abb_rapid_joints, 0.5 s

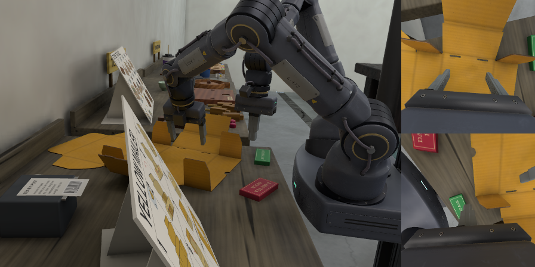R joints -19 27 25 121 -33 54 -9, 307 -28 80, 0 0 -100, 97 -25 0, 0. L joints -2 49 27 85 -21 55 -65, 497 -13 58, -7 -36 -93, -98 17 1, 85. Torso joints 415. Base. Camera 284 1014 394, 16 -94 -29, -98 -18 5
T_ROB_R: MoveAbsJ [-18.6,26.6,25.4,120.7,-32.6,54.2,-8.5], vmax, fine, tool0;
T_ROB_R: g_MoveTo 0.0;
T_ROB_L: MoveAbsJ [-2.0,48.7,26.5,85.5,-21.5,54.6,-65.0], vmax, fine, tool0;
T_ROB_L: g_MoveTo 85.2;
Set_torso [414.6];
Set_base [0.0,0.0,0.0];

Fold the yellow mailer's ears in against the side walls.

T_ROB_R: MoveAbsJ [-18.5,30.8,23.1,121.9,-36.9,49.5,-8.1], vmax, fine, tool0;
T_ROB_L: MoveAbsJ [-1.6,51.9,26.1,86.2,-23.0,51.3,-67.2], vmax, fine, tool0;
